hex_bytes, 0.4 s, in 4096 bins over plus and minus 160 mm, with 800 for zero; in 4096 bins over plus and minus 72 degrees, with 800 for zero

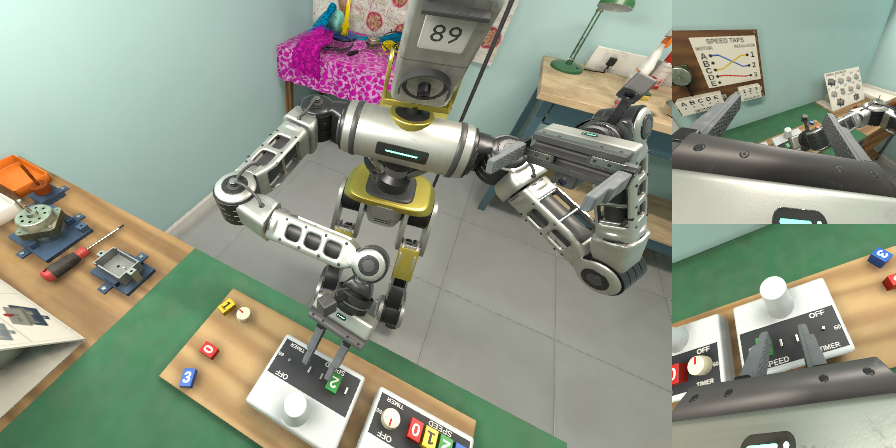R 14 583 171, -39 70 -60, -84 0 54, 37. L 275 234 295, -82 7 -56, -53 25 81, 110. Base. Camera 678, 6 75 66, 100 -8 0

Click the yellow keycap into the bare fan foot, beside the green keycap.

805B597F059A7FBA5D975800800800800800800000800800800
